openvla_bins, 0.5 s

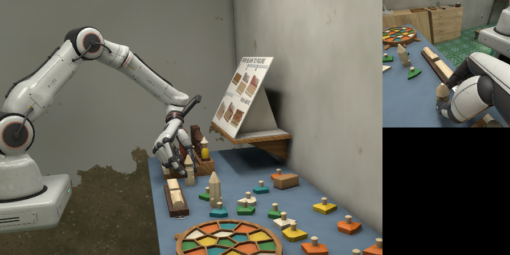R -12 138 1471, 47 85 -23, -66 17 -73, 12, tips 21 43 176, 22 90 177, 9 62 95, -14 58 85, -30 58 76. Base. Camera 433, -8 -98 -17

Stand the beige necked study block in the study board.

119 60 132 128 127 128 0 128 128 128 128 128 128 128 128 124 128 130 125 127 129 125 128 128 128
